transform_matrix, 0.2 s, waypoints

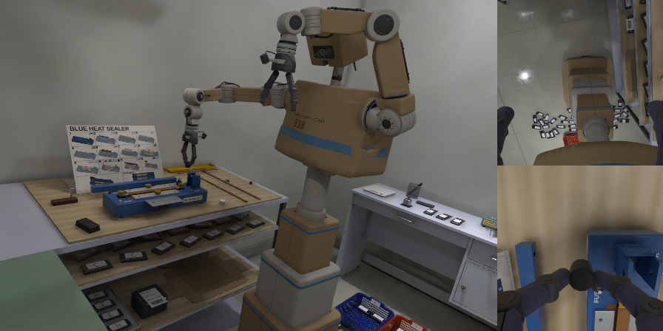R 327 -510 164, 0 0 -100, -9 100 0, 19, tips 0 -16 146, 0 19 146. L 341 59 526, 0 0 -100, 0 -100 0, 126, tips 0 75 146, 0 -74 147. Base. Camera 1066 882 600, -60 -76 -25, -80 58 15
right matrix: -0.996 -0.092 0.003 0.327 -0.092 0.996 0.003 -0.510 -0.003 0.003 -1.000 0.164; gripper: 0.019; thumb: 0.000 -0.016 0.146; index: 0.000 0.019 0.146
left matrix: 1.000 0.000 -0.001 0.341 0.000 -1.000 0.002 0.059 -0.001 -0.002 -1.000 0.526; gripper: 0.126; thumb: 0.000 0.075 0.146; index: 0.000 -0.074 0.147
base: 0.000 0.000 0.000

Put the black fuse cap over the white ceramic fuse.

right matrix: -0.979 -0.204 0.006 0.368 -0.204 0.979 -0.003 -0.482 -0.005 -0.004 -1.000 0.151; gripper: 0.004; thumb: 0.000 -0.002 0.140; index: 0.000 -0.003 0.137
left matrix: 1.000 0.000 -0.002 0.341 0.000 -1.000 0.002 0.059 -0.002 -0.002 -1.000 0.526
